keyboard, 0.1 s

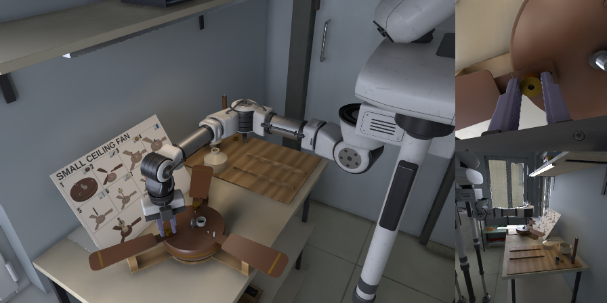R -189 731 706, 0 100 1, 93 0 36, 24. Base. Camera 1624, -1 55 84, 100 2 0

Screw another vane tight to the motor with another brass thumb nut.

> e12 x24
